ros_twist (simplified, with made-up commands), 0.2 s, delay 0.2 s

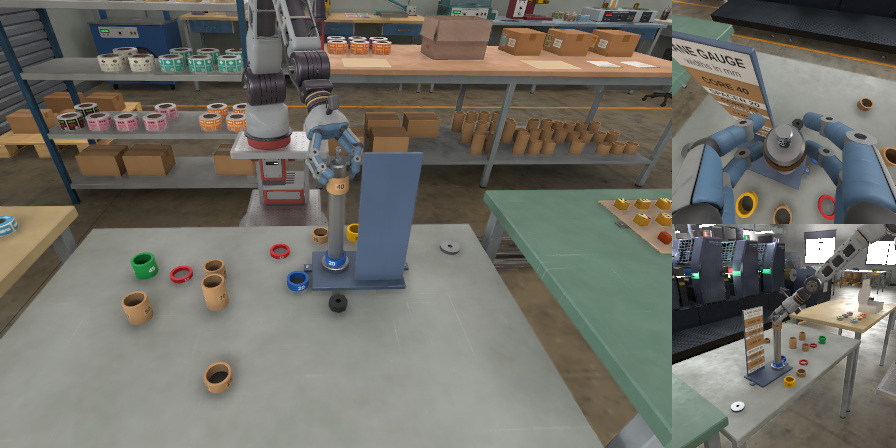R 909 222 1005, 68 25 -69, 34 -94 0, 42, tips 18 -29 147, 18 29 146, -18 30 147, -18 -30 146. Base. Camera 1618 167 1368, -82 6 -57, 5 100 2

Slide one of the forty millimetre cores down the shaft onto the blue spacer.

twist: {linear: {x: -0.004, y: 0.000, z: -0.240}, angular: {x: 0.06, y: -0.11, z: 0.00}}
gripper: {position: 0.042}
thumb: {thumb_x: 0.000, thumb_y: 0.000, thumb_z: 0.000}
index: {index_x: 0.000, index_y: 0.000, index_z: 0.000}
middle: {middle_x: 0.000, middle_y: -0.001, middle_z: -0.005}
ring: {ring_x: 0.000, ring_y: 0.000, ring_z: 0.000}
cmd_vel: {linear: {x: 0.000, y: 0.000}, angular: {z: 0.00}}
